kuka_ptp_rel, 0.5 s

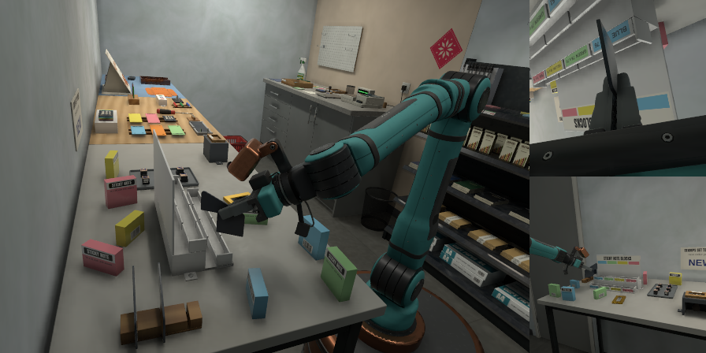R joints -23 -8 115 -61 50 86, 683 106 130, 73 -42 -55, 50 87 0, 2. Base. Camera 832 675 453, -34 -86 -38, -94 32 11

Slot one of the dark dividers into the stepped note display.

PTP_REL {A1 12.31, A2 -3.39, A3 4.85, A4 17.50, A5 -25.19, A6 -31.57}
GRIP(0.0)
